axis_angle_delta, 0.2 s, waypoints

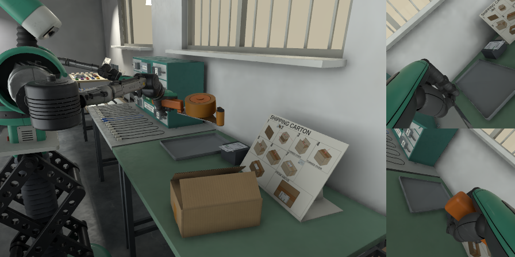R 446 -188 308, 23 23 -95, 71 62 32, 0, tips 13 49 118, 20 37 76, 5 34 75, -8 28 75, -19 28 74. L 485 272 299, 38 -18 -91, -82 38 -42, 0, tips 12 -43 121, 22 -49 125, 4 -51 126, -13 -51 122, -28 -53 110. Base. Camera 77 -1099 574, 45 83 -31, 88 -47 1

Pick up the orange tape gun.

right position: 0.1 -2.8 2.0; rotation: -0.84 -0.50 0.19 1.1; thumb: 0.1 1.5 -0.6; index: 0.0 -0.2 -0.6; middle: 0.0 0.0 -0.6; ring: -0.1 -0.1 -0.5; little: 0.2 -0.1 -0.6
left position: 0.0 0.0 0.0; gripper: 0.0; thumb: 0.0 0.0 0.0; index: 0.0 0.1 0.0; middle: 0.0 0.1 -0.1; ring: 0.0 0.0 0.0
base: 0.0 0.0 0.0
